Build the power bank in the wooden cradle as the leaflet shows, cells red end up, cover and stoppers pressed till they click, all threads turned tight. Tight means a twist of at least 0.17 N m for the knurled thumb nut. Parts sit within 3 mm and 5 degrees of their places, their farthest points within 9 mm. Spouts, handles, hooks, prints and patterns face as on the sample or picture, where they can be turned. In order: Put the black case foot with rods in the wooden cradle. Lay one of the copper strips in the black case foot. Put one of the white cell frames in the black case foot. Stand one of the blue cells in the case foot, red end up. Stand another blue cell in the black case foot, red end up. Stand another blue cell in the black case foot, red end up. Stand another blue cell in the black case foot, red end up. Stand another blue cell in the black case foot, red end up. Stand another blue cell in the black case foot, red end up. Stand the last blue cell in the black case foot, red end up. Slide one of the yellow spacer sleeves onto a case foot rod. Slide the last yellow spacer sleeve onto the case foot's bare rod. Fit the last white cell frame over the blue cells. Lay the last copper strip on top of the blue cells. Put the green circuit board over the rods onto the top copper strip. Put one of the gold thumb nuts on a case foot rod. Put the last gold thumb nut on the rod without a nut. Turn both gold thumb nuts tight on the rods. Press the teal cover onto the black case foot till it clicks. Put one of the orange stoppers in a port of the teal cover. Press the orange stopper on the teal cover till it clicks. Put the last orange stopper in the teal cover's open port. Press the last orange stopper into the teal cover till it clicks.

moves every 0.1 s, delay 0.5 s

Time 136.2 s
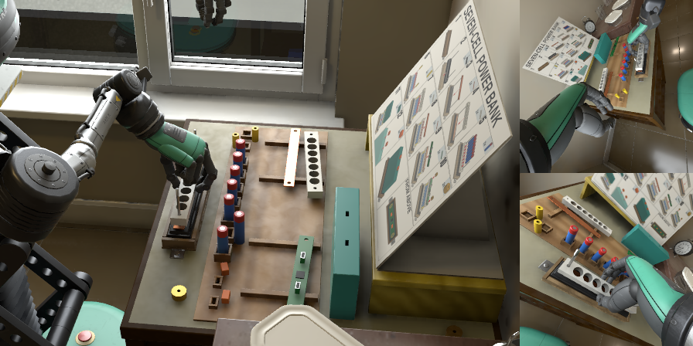C538 R468713517500600500599500489028t515524625i524567625m507567625r490543556l478542551e427654437 L474673601499600500447500585013t515467624i524439626m506439625r490459566l478461559e386645643

R520482455500491500500r500499505l500501503
R518495462500493500500l500500503
R513511471500496501500r500500502
R507520484
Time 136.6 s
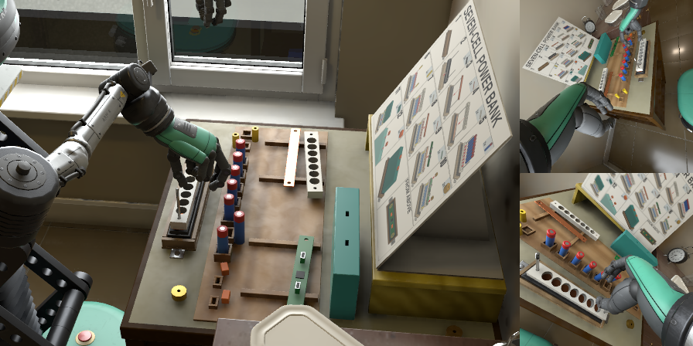C538 R474703503500600499600500497037t514521625i524573626m507573625r490542559l478540554e425645425 L474673600499600500447500585013t515467624i524439626m506439625r490459566l478461559e386645643

R503520494l500500501
R500512500
hold
hold
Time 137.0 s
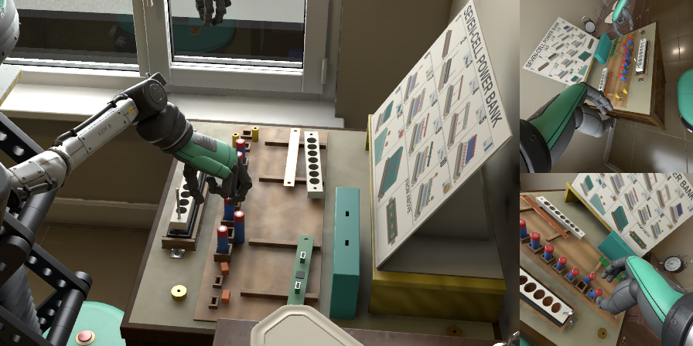C538 R483698486500600499600500508038t514520625i524573626m507573625r490540565l478540558e417636412 L474673600499600500447500585013t515467624i524439626m506439625r490459566l478461559e386645643

R500500500
Rt501503500i500496500m500497500l501499501
R500501500t501506500i500494500m500495500
R500502500499500499500
